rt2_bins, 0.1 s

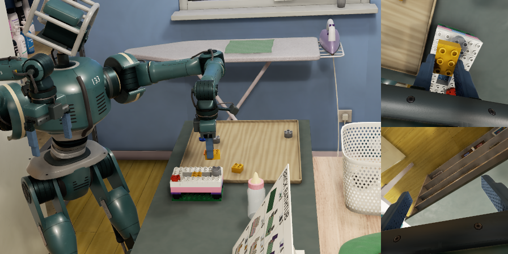R 433 -250 325, 1 0 -100, -35 94 -1, 110. L 486 239 140, 1 0 -100, 75 -66 0, 30. Base. Camera 1776 -778 945, -74 54 -40, 62 78 -7

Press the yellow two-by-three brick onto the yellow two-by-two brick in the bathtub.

0 128 128 128 128 128 128 0 124 119 121 128 128 124 211 128 128 128
